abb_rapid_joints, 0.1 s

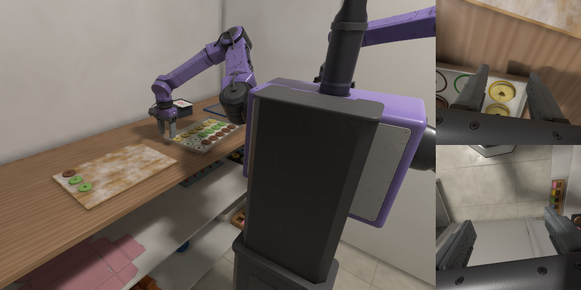R joints 144 8 69 100 116 90 -132, 355 55 267, 0 0 -100, 0 100 0, 94. L joints 124 24 -77 107 83 -66 -101, 166 653 61, 1 0 -100, -2 100 0, 53. Torso joints 691. Base. Camera -547 -98 534, 74 50 -46, 57 -82 2
T_ROB_R: MoveAbsJ [144.1,7.7,68.9,100.0,116.1,90.2,-132.1], vmax, fine, tool0;
T_ROB_R: g_MoveTo 94.0;
T_ROB_L: MoveAbsJ [124.4,24.1,-76.5,107.5,82.5,-66.3,-100.9], vmax, fine, tool0;
T_ROB_L: g_MoveTo 52.9;
Set_torso [690.8];
Set_base [0.0,0.0,0.0];

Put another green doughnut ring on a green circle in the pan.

T_ROB_R: MoveAbsJ [144.0,7.7,68.9,100.0,116.1,90.1,-132.1], vmax, fine, tool0;
T_ROB_L: MoveAbsJ [127.3,30.2,-84.0,110.6,83.2,-66.7,-111.8], vmax, fine, tool0;
